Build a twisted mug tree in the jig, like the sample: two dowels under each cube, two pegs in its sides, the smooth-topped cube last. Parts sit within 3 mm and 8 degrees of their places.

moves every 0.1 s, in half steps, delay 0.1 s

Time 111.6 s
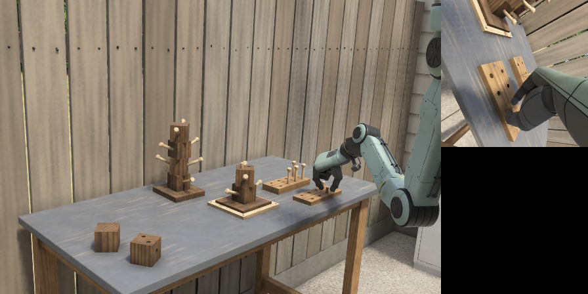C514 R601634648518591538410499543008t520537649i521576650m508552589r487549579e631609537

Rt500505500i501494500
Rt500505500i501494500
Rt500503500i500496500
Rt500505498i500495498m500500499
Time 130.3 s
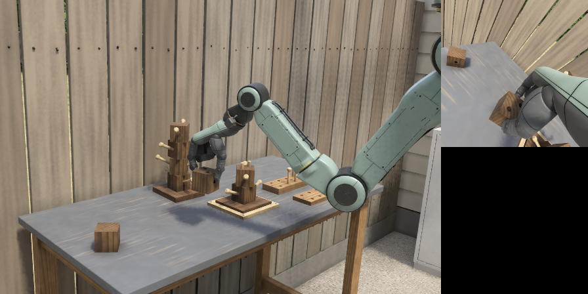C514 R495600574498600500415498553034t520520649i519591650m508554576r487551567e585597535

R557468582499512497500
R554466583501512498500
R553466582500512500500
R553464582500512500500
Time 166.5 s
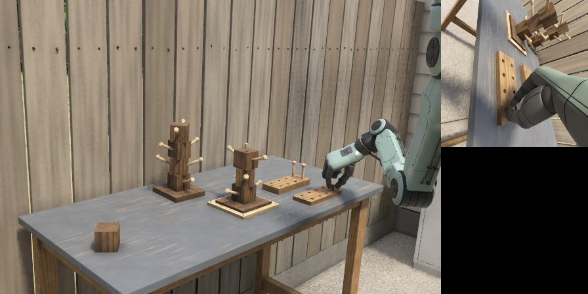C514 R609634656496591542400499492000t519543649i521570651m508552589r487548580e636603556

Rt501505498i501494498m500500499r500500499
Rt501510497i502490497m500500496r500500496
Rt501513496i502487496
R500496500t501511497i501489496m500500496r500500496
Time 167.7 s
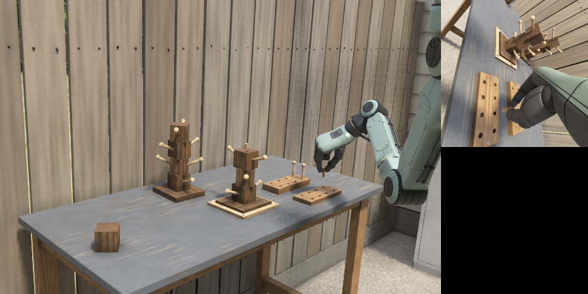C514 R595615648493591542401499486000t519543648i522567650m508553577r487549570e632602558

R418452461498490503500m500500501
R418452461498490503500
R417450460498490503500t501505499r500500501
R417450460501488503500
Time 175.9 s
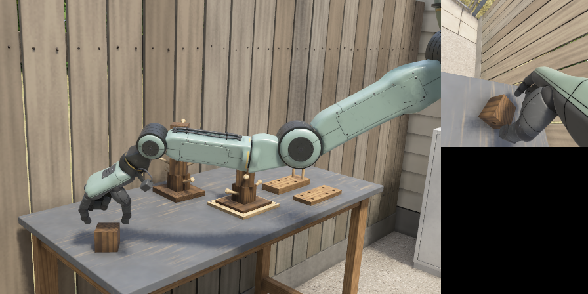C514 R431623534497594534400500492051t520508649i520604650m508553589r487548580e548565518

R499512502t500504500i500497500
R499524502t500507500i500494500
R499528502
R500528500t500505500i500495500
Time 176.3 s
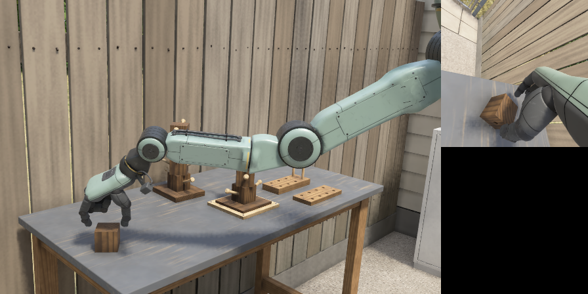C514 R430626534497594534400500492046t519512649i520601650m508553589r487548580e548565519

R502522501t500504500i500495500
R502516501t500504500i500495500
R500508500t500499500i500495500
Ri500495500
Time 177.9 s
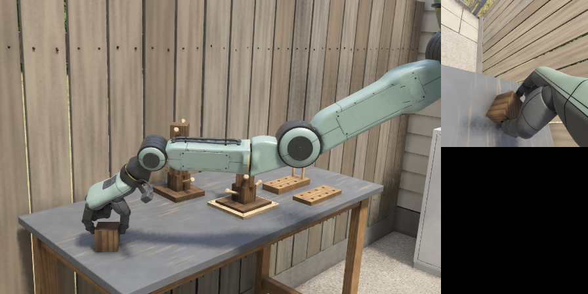C514 R431629535497594534400500492033t519519649i519590650m508553579r487550571e548565519

R539452531500502500500m500501498r500501498
R548454537
R555456544
R562458552
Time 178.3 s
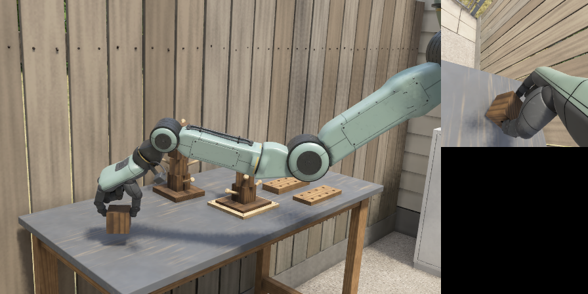C514 R439619541496594534400499492034t519519649i519590650m508554576r487551568e556575522

R567460558500502500500
R569458564
R570458565501504498500
R568456565
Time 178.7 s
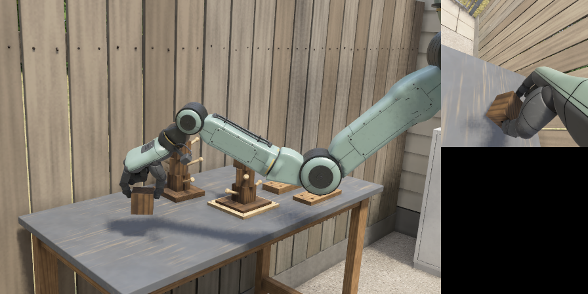C514 R453610553496594534400498493034t519519649i519590650m508554576r487551568e565584527

R568456565499504497500
R568454565
R570456565
R570456565501502498500
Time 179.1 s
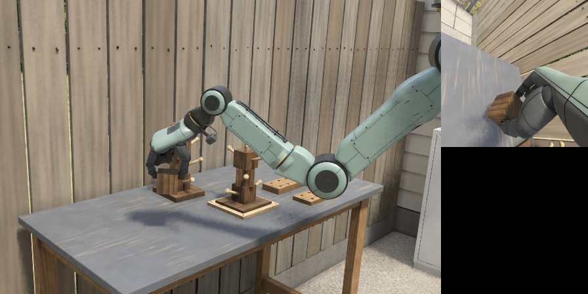C514 R468600567496594534400498495034t519519649i519590650m508554576r487551568e572589533

R569458564501504498500
R571460563
R571460563499502497500
R572458566499504497500
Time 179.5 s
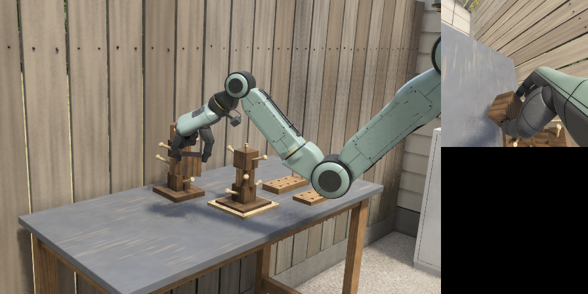C514 R484591581497594534400498496034t519519649i519590650m508554576r487551568e577591540

R569456567
R568454565
R568452565498504499500
R568454565
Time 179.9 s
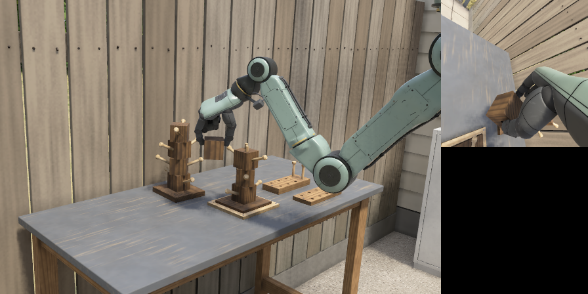C514 R500581595498594534400498497034t519519649i519590650m508554576r487551568e580590549

R568458568
R568468568501502498500
R568486568
R563506562499502497500
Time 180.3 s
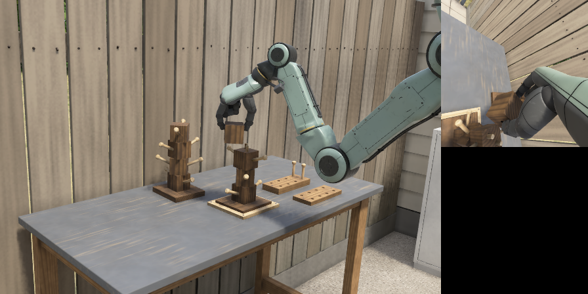C514 R515573609498594534400498499034t519519649i519590650m508554576r487551568e584587561

R540520541
R517526518500502500500
R504518505
hold
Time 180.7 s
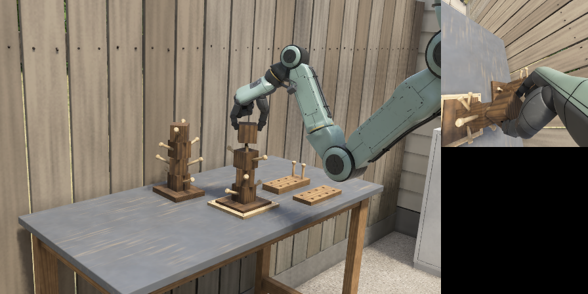C514 R525576619499594533400499500034t519519649i519590650m508554576r487551568e591588564

hold
R500500500
hold
R500502500
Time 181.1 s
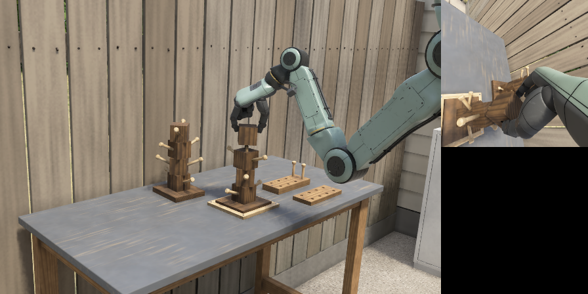C514 R525577619499594534400499501034t519519649i519590650m508554576r487551568e591589564

R500502500499502497500
R500504500
R498504499
R500506500
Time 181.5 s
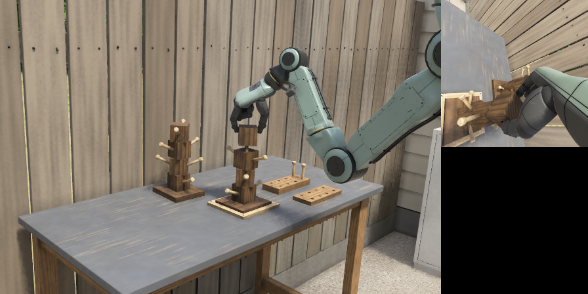C514 R525578619501594533400500502034t519519649i519590650m508554576r487551568e591588564

R500504500
R500504500
R500506500
R501508498
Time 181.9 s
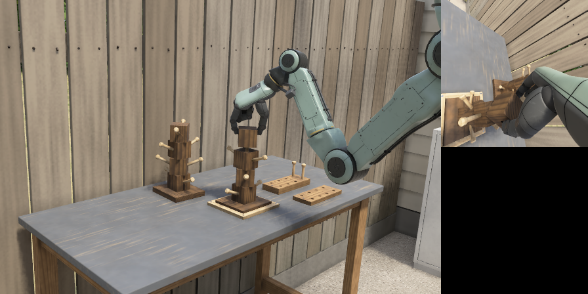C514 R525579619501594533400500502034t519519649i519590650m508554576r487551568e591589563

R501508498
R501508498
R500508500
R500508500
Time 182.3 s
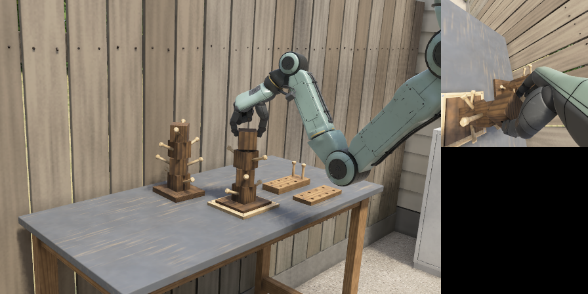C514 R525581619501594533400500502034t519519649i519590650m508554576r487551568e592590562

R500508500
R500506500
hold
hold
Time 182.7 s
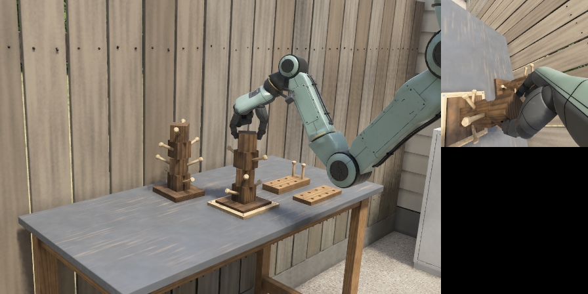C514 R525583619501594533400500502034t519519649i519590650m508554576r487551568e593591561

R498500499t500515498i502485498r500501500
Rt500505500i501495500r500501500
Rt500499500i500501500r500499500
Rr500499500
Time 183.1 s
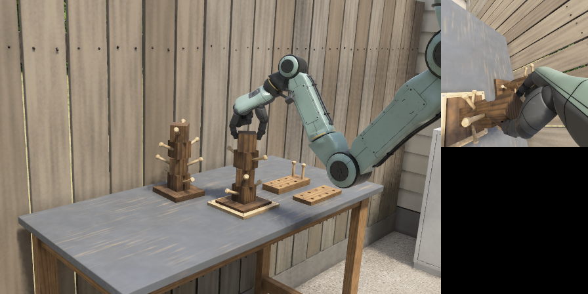C514 R525583619501594533400500502035t519519649i519591650m508554576r487552567e593591561

R500502500
Rt500499500i500501500
Rt500497500i500503500
Rt500493500i500508500m500499504r500499503
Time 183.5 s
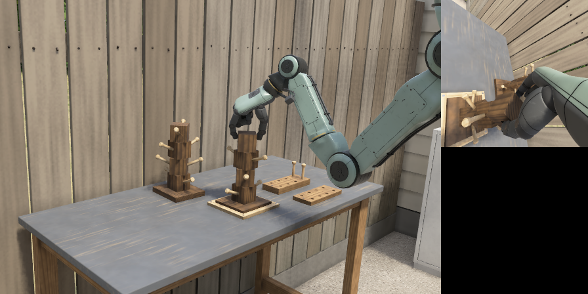C514 R525583619501594533400500502037t519517649i519593650m508554576r487551568e593591561

Ri500508500m500498508r500499506
Rt501496500m500498509r500499508
Rm500500507r500499507
R500496500t500503500i500498500m500501506r500499506
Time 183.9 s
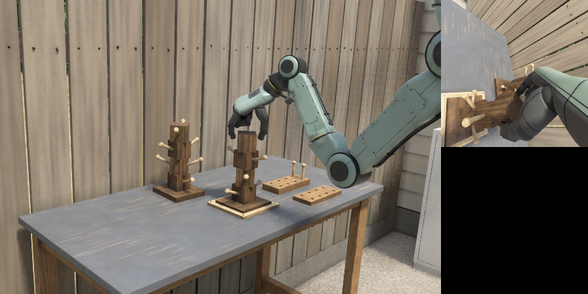C514 R525583619501594533400500502047t519511649i519601650m508552584r487549573e593591561

R500478500t500507500i500494500
R503460502t500510500i500491500
R516452524503498502500t500511500i500489500
R532458548506494501500t500511500i501489500
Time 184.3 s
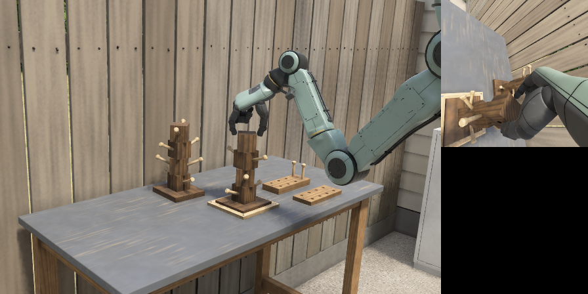C514 R525578619501594534400500502038t520517649i519595650m508553589r487548579e591589563

R548488567508492503500t500510500i501489500
R559520576510490504500t500509500i500494500
R562540578512490503500t500503500i500496500
R561546576513492501500t500503500i500496500
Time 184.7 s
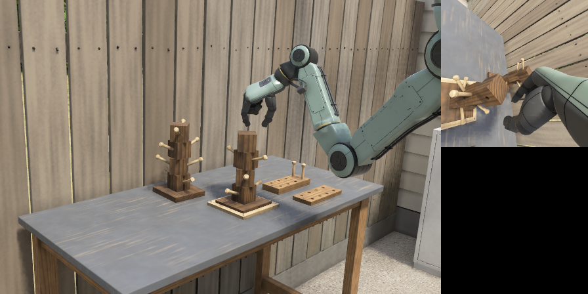C514 R534575633497592539400498496019t519529649i520583650m508553589r487548579e597587571

R560550575512492500500i500497500
R558550574511490502500t501508498i501492498m500500498r500500498
R558552574512490503500t500502500i500499500m500500501r500500501
R558552574513492501500t500505499i500495499m500500499r499500500
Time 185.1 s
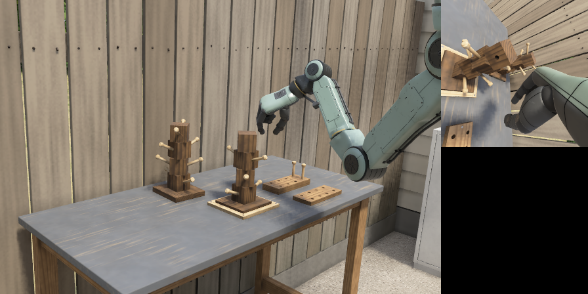C514 R547586650492588546401498488013t520534648i521578650m508553589r487548579e608590572

R559552572512492500500t499498501i499503501m500500501r500500501
R559554572512492500500i500502501
R559554572513492501500
R558552574512490503500t500499500
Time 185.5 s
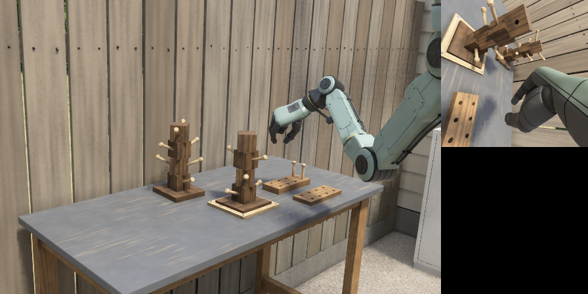C514 R560598666488584553402498481012t519535649i520578650m508552589r487548579e617591575

R556554573512490503500
R552560568512492500500
R543564555510494499500
R531562541507496500500
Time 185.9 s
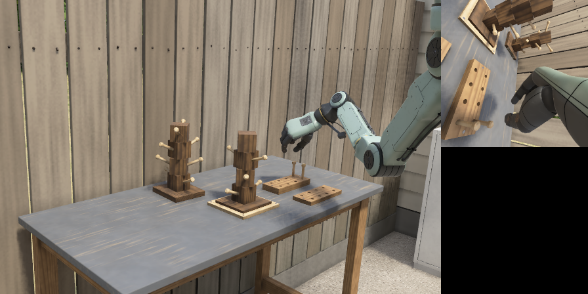C514 R573610683483579559404499474013t519534649i521579650m508552589r487548579e624588580

R515554521504498500500
R503540507
R499522497
hold
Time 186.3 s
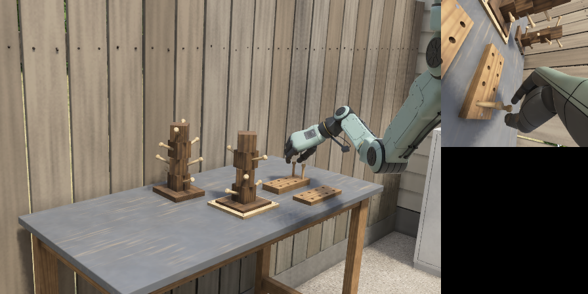C514 R577622689481577561404499472013t519534649i521579650m508552589r487548579e626587581

hold
hold
Rt500502500i500497500
Rt500505500i500494500
Rt500505500i500494500
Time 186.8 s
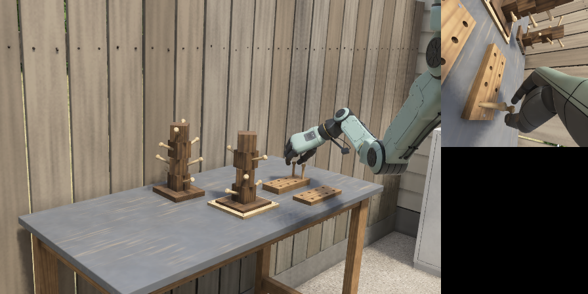C514 R577623688481576562404499472012t519534649i521578651m508552589r487548579e626587581

R500500500t500505500i501493500
Rt500504500i501493500
Rt500500499i500497500
Rt501505499i501494498m500500499r500500499
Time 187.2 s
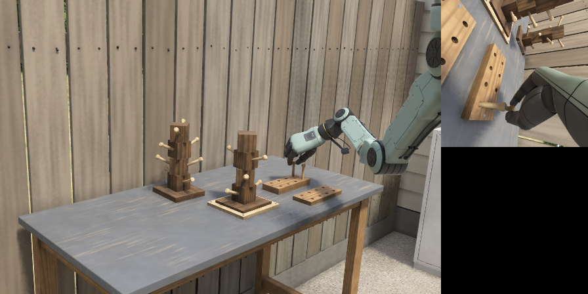C514 R577623688481576562404499472004t519539649i521571651m508552589r487548579e626587581

Rt501510497i502490496m500500496r500500497
Rt501514496i502488495r500500496
Rm500500496r500500496
R500496500t501512497m500500496r500500497
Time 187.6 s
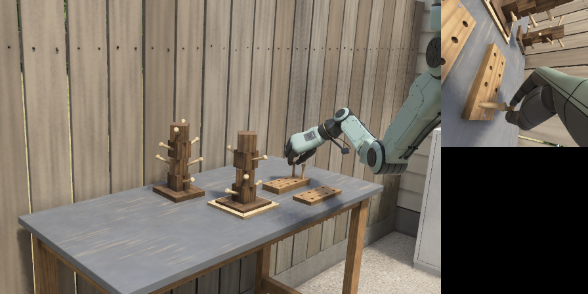C514 R577623688481577562404499472002t520540648i522570650m508553586r487548577e626587581

R500480500t501510497i502490497m500500496r500500497
R499462497t501509498i501491498m500500496r500500497
R498446485500500507500t501508498i501492498m500500496r500501497
R495440466499500516500m500500496r500501497
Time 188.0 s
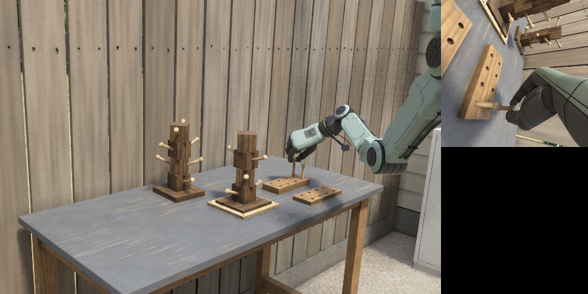C514 R577618688481576562404499472002t519540648i522570650m508553581r487549573e626587581

R490442447500498526500t501507498m500500497r500501497
R487448433502498532500i501493498m500501498r500501498
R486458428499498535500t501506499r499502499
R486464428499496535500
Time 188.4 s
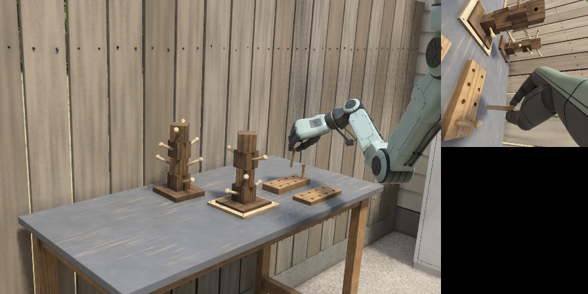C514 R575605677468572562406483471003t519540648i521570651m508553577r487550569e628593573

R486466428499496535500m500500501
R487466426500498538500
R485466425500498538500r500499501
R484466424501498536500
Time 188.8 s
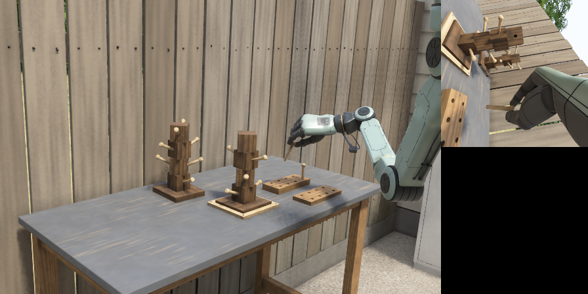C514 R571597661449560562414459470003t519540649i521570651m508554578r486551569e631602559

R483466426501498536500m500500501
R482468427500498538500
R483470428500496538500
R484470427501496536500
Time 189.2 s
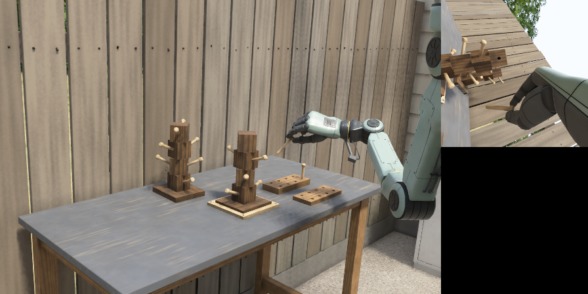C514 R567588645435544561428438469003t519540649i521570651m508554578r486551569e632608542

R483470426501498536500
R479470424501498536500
R470474427501498536500
R460482435501498533500
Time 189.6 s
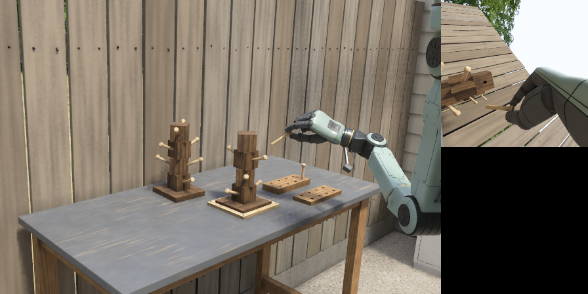C514 R562581628424525560448421467003t519540649i521570651m508554579r486551569e632611526

R456496456501498524500
R463506480502500513500
R479506492500500504500
hold
